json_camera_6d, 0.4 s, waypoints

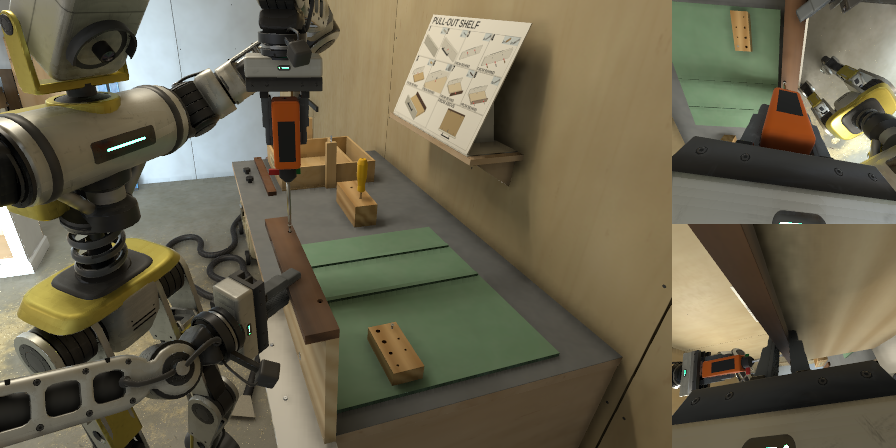R -67 88 623, 60 -37 71, -2 88 48, 14. L -79 -140 668, -2 88 48, -99 5 -13, 42. Base. Camera 1431, 2 -88 -48
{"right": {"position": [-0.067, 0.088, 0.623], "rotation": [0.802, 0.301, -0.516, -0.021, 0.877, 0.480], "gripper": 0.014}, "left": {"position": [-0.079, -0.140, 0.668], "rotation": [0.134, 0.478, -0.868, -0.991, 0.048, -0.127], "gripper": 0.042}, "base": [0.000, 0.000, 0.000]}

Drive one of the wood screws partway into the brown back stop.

{"right": {"position": [-0.066, 0.089, 0.624], "rotation": [0.803, 0.302, -0.514, -0.025, 0.879, 0.476], "gripper": 0.000}, "left": {"position": [-0.078, -0.135, 0.670], "rotation": [0.128, 0.476, -0.870, -0.992, 0.042, -0.123], "gripper": 0.032}, "base": [0.000, 0.000, 0.000]}
